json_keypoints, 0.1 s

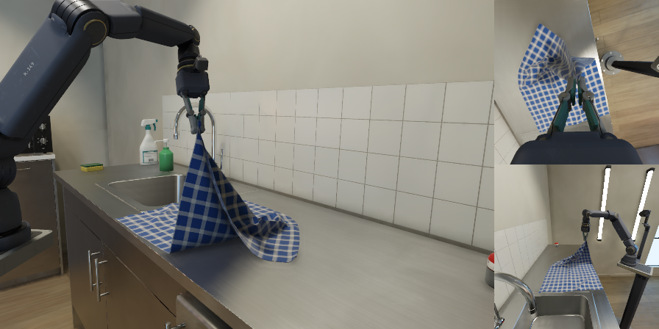R 450 243 1201, 17 -26 -95, -85 -52 -1, 3. Camera 641 -544 1247, -9 98 -17, 100 9 2
{"arm": {"points": [429.7, 274.1, 1315.0, 460.1, 248.7, 1201.2, 440.4, 236.5, 1201.0]}}

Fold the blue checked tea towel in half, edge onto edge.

{"arm": {"points": [379.8, 318.0, 1298.7, 418.9, 285.8, 1189.2, 398.1, 271.2, 1189.0]}}
